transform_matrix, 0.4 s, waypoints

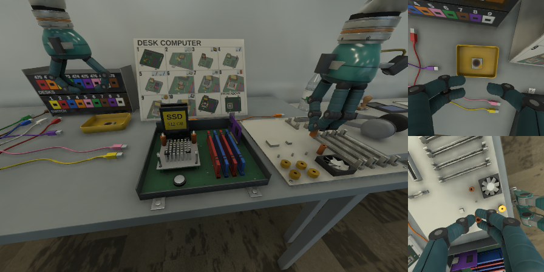R 425 -298 94, 2 0 -100, -96 27 -2, 0, tips 0 -9 144, 12 7 145, -12 9 146. L 647 263 126, 9 1 -100, 6 -100 -1, 33, tips 0 26 130, 12 -24 131, -12 -25 131. Base. Head -8 33. Camera 195 -13 235, 83 -12 -54, -14 -99 0
right matrix: -0.265 -0.964 0.016 0.425 -0.964 0.265 -0.003 -0.298 -0.002 -0.016 -1.000 0.094; gripper: 0.000; thumb: 0.000 -0.009 0.144; index: 0.012 0.007 0.145; middle: -0.012 0.009 0.146
left matrix: 0.994 0.062 0.090 0.647 0.061 -0.998 0.014 0.263 0.091 -0.008 -0.996 0.126; gripper: 0.033; thumb: 0.000 0.026 0.130; index: 0.012 -0.024 0.131; middle: -0.012 -0.025 0.131
base: 0.000 0.000 0.000
head: -0.141 0.575

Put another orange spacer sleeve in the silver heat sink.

right matrix: -0.267 -0.964 0.012 0.418 -0.964 0.267 -0.006 -0.206 0.003 -0.013 -1.000 0.104; thumb: 0.000 -0.008 0.144; index: 0.012 0.007 0.146; middle: -0.012 0.007 0.146
left matrix: 0.995 0.065 0.071 0.647 0.064 -0.998 0.016 0.263 0.072 -0.011 -0.997 0.126; middle: -0.012 -0.024 0.131
head: -0.133 0.568
